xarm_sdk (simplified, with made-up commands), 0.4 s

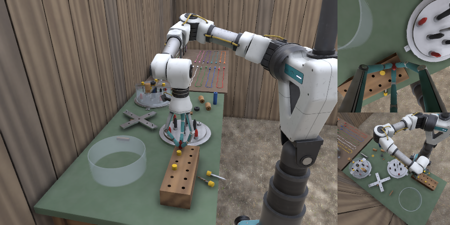R 430 -62 84, 0 0 -100, -96 -28 0, 10, tips 0 -11 198, 11 6 199, -9 5 199. Base. Camera 489 738 625, -2 -89 -45, -100 3 -2
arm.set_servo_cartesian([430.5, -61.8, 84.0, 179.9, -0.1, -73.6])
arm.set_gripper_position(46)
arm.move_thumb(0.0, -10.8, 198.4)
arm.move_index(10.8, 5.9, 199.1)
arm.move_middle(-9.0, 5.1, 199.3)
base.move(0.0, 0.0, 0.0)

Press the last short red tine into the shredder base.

arm.set_servo_cartesian([419.1, -88.0, 116.0, 179.9, -0.1, -73.6])
arm.set_gripper_position(0)
arm.move_thumb(0.0, 0.8, 194.3)
arm.move_index(-6.3, -4.1, 191.8)
arm.move_middle(8.0, -4.7, 191.9)
